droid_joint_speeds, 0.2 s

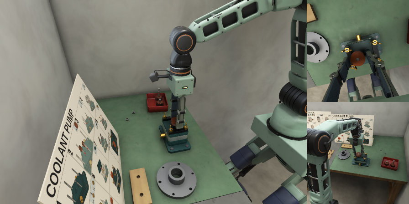R joints 5 16 -4 99 1 66 -8, 488 -67 112, 0 0 -100, -1 -100 0, 49. Torso joints 242. Base. Camera 687 426 522, -19 -82 -54, -97 23 -2

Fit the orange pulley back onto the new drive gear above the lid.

[0.00, -0.09, 0.00, -0.11, -0.01, 0.20, 0.00, 0.35, 0.001, 0.000, 0.000, 0.00]
